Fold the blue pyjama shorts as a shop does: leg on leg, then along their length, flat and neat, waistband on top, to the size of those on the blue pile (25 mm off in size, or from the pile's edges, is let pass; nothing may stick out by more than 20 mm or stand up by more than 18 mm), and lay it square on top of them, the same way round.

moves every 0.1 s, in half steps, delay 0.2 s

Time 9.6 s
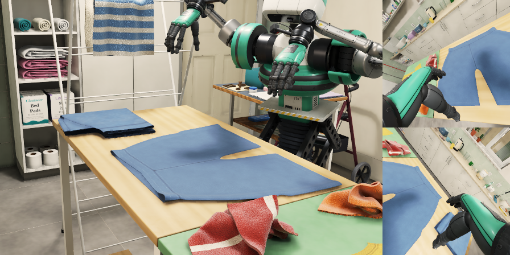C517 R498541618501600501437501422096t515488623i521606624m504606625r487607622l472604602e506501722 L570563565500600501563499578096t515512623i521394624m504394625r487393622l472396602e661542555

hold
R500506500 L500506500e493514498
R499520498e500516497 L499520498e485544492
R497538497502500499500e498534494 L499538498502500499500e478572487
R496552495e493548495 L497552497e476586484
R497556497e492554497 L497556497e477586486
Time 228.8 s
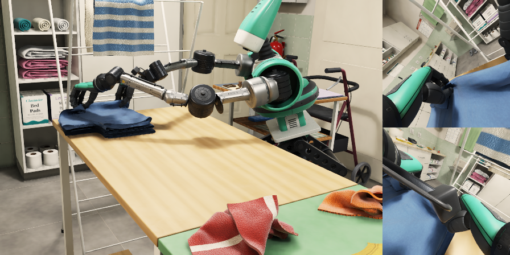C517 R431605670465593494426476563002t518542623i521562627m503557625r487553622l473553609e514567729 L395606649461592504575534443000t523457623i520439627m503445624r487449622l472447609e511586617

R494494508t496487502i499503499m501507500r500509500l500507500 L492494507t493512501i500496499m501493500r500491500l501493500
R494494508t496492501i500501499m500503500r500504500 L494494508t495507500i500499499m500498500r500497500l501497500
R494494508t497488500i499507499m500507500r500508500l500508500 L494492505t497511500i500493500m500494500r500493500l500492500
R494494508t498495500i500502500m500501500r500501500l500503500 L492492507t498506499i500498500m500499500r500498500l500497500
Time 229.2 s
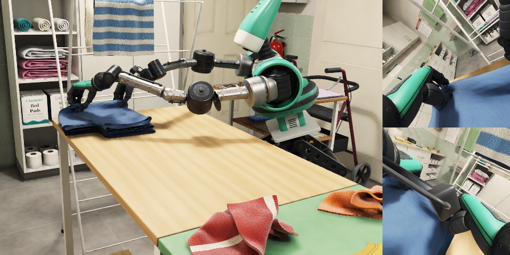C517 R430604672465593494426476563016t516531625i521562625m504562625r488562621l472562609e514567730 L393605651461592504575534443014t515468625i521439625m504438625r487439622l472438609e510583620

R494494508t499491499i500506500m500506500r500506500l500507500 L492494507t500507499i500493500m500494500r500493500l500492500
R494496508t501496500i500505501m500506500r500506500l500507500 L494494508t502504500i500493500m500493500r500493500l500493500
R495496507t501499500l500506500 L495494507t502502500i500494500
L498496504m500497500
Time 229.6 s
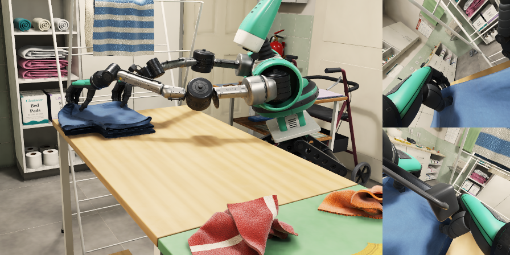C517 R428603673465593494426476563031t513522625i521567625m504567625r488568621l472569609e514566730 L392604652461592504575534443028t513477624i521433625m504433625r487433622l473431609e509580624

Rt501502500
R500498500
hold
hold
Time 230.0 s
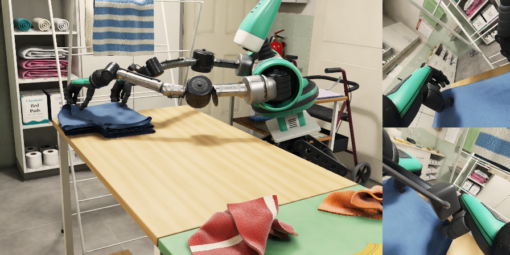C517 R428603674465593494426476563034t515522625i521571626m504572625r488572621l472574609e514566731 L391603653461592504575534443034t514478624i521429625m504429625r487428622l472426609e509580625

R508484501503494503500 L505480493504498499500
R515470502504490505500 L509462486506498498500
R515464505505488506500 L515456481507496499500
R514468507505486506500 L520462477507496499500
R509476508507484505500 L525472470509494498500
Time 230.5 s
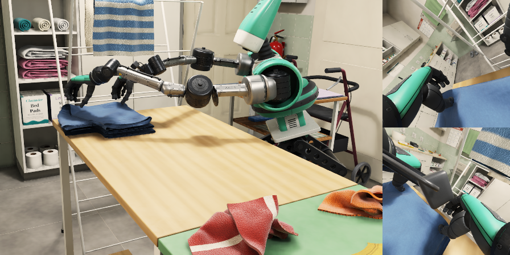C517 R430598675462592494423473558034t515522625i521571626m504572625r488572621l472574609e513564735 L393597651461592506576535446034t514478624i521429625m504429625r487428622l472426609e509579621

R507482508505482503500 L528476465509490498500
R505484509505482503500 L534480460507488499500
R505482512505482503500 L540478455507490499500e527518434
R503484513505480503500 L543478449509490498500
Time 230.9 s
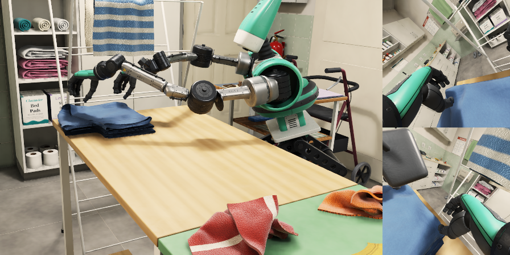C517 R431594676460591493418468547034t515522625i521571626m504572625r488572621l472574609e513562743 L399592644462592509580538453034t514478624i521429625m504429625r487428622l472426609e513584611

R502486511505480503500 L546482446509488498500
R501488510505480503500 L546486449509488498500
R499492508507478502500 L546490452507488499500
R498494507507478502500e504492529 L541494459507484499500
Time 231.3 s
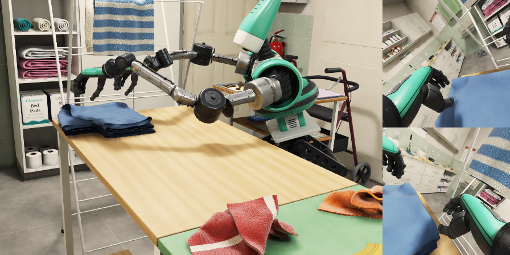C517 R431591678459591491413464533034t515522625i521571626m504572625r488572621l472574609e513561751 L408588633462592511584540462034t514478624i521429625m504429625r487428622l472426609e520587597

R497496505505478503500 L538496467506482500500
R498496504504478505500 L536498471504480502500
R498498501505478503500 L536500474501476502500
R496496501507478505500 L536500477501476502500
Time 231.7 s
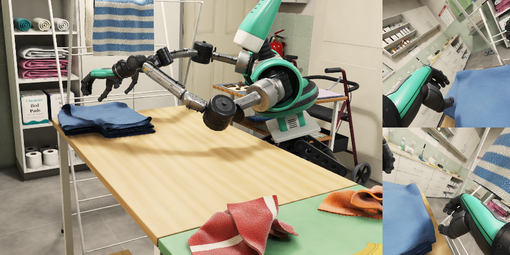C517 R431590679459590488409461517034t515522625i521571626m504572625r488572621l472574609e514560757 L416587625459591510587542475034t514478624i521429625m504429625r487428622l472426609e528590588

R494498500507478505500 L535500480501476502500
R493498498504478505500 L535500480500476500500
R493498495504478505500 L535500483498476501500
R492498497505478503500 L534502487498476501500
